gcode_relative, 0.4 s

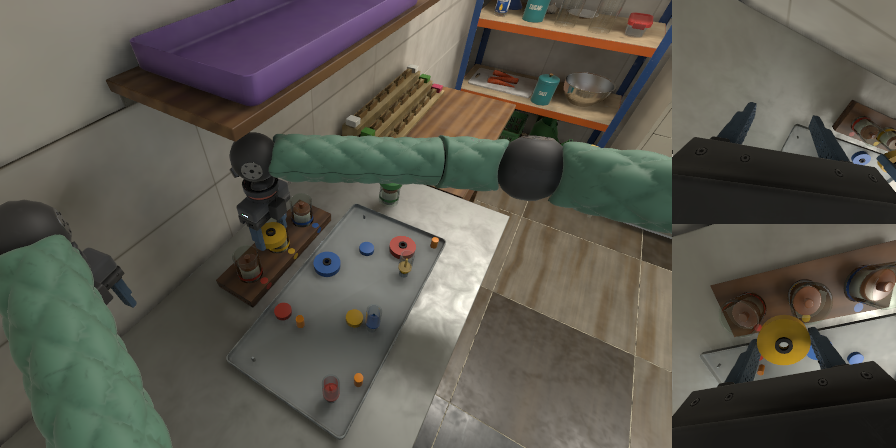R 1011 -134 131, -1 0 -100, 2 -100 0, 66. L 1060 199 205, 1 0 -100, 18 -98 0, 75. Base. Camera 599 232 725, 37 -57 -73, -84 -54 -1

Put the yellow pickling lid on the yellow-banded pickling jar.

T1 G91 G1 X27.6 Y-40.4 Z-8.7 A0.2 B0.3 C-1.0 S61.0
T2 G91 G1 X-0.1 Y-0.5 Z0.2
